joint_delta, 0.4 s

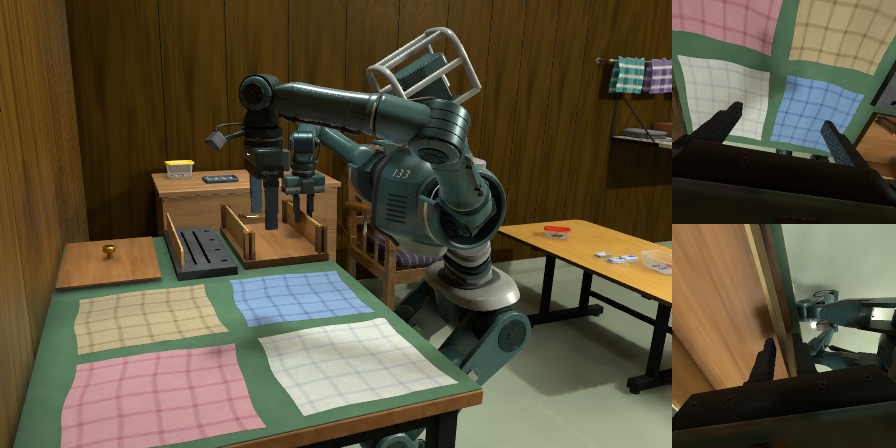R joints 138 67 -119 142 -66 87 -22, 269 -232 73, 0 0 -100, -100 -3 0, 24. L joints 137 38 -120 80 -56 98 -145, 483 251 217, 0 0 -100, 0 -100 0, 110. Torso joints 218. Base. Camera 684 1186 458, -33 -91 -26, -94 33 2

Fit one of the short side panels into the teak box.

R541474546441581551477500 L500500500499500501499500 B500500500
